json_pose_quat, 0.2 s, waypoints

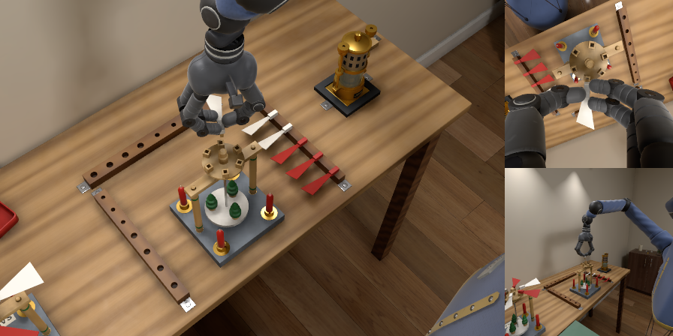R 659 44 1113, 4 9 -100, 59 80 9, 3, tips 0 -16 159, 15 9 160, -15 9 160. Base. Camera 192 506 1972, 35 -42 -84, -76 -64 0
{"arm": {"position": [0.659, 0.044, 1.113], "rotation": [0.005, 0.310, 0.950, 0.047], "gripper": 0.003, "thumb": [0.000, -0.016, 0.159], "index": [0.015, 0.009, 0.160], "middle": [-0.015, 0.009, 0.160]}, "base": [0.000, 0.000, 0.000]}

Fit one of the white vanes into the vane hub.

{"arm": {"position": [0.660, 0.044, 1.096], "rotation": [0.005, 0.338, 0.940, 0.048], "gripper": 0.000, "thumb": [0.000, -0.011, 0.157], "index": [0.015, 0.006, 0.158], "middle": [-0.015, 0.007, 0.159]}}
